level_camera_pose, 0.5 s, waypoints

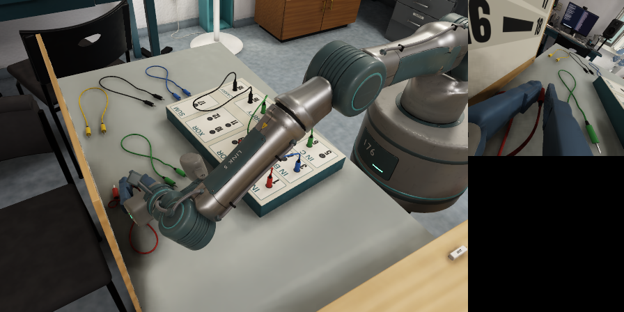R -212 603 539, -59 36 73, 75 -11 66, 10. Base. Camera 1402, 2 70 72, 100 -3 0
R447651385441536573575489566010 B500500500

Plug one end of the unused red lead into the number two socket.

R447645385441536573575489566000
